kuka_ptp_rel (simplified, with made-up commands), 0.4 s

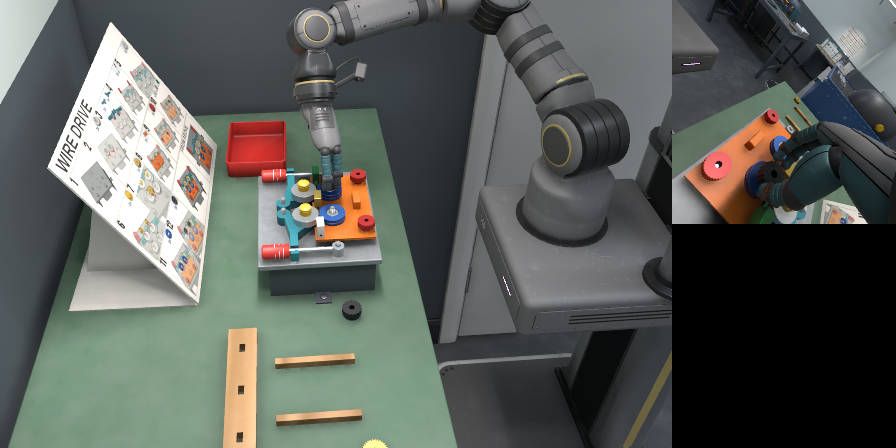R joints -109 -57 -94 93 -22 76 -79, 450 -15 946, 0 -1 -100, -5 100 -1, 28, tips 15 18 105, 21 59 105, 6 59 104. Torso joints 484. Base. Camera 507 832 1583, -6 -75 -66, -100 8 0

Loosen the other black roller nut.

PTP_REL {A1 25.18, A2 27.17, A3 12.49, A4 21.71, A5 11.04, A6 -33.91, A7 38.05}
GRIP(33.1)
SET_thumb({thumb_x -2.4, thumb_y -0.6, thumb_z 0.0})
SET_index({index_x -1.0, index_y 1.0, index_z 0.0})
SET_middle({middle_x 0.1, middle_y 1.0, middle_z 1.0})
